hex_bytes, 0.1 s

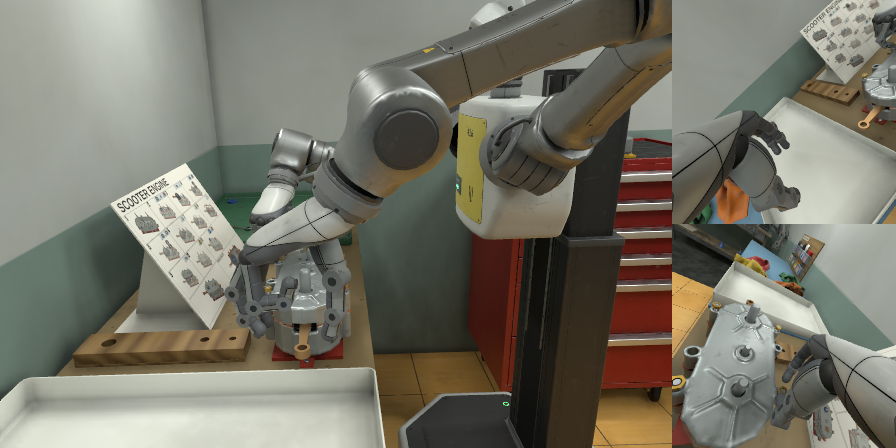R -127 343 894, 3 100 -1, -44 0 -90, 9, tips 17 33 122, 18 68 124, 7 48 76, -11 45 68. L -51 241 435, 0 100 0, 97 0 -26, 58, tips 13 -14 134, 26 -88 135, 7 -88 135, -11 -44 71. Base. Camera 1243, -1 30 96, 100 4 0

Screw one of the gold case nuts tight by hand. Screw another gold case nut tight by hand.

8037FC7E0800800800E958008008008008008007F47FD8118008008008008008008008008006F1800800800800800800800800800800800800800800800
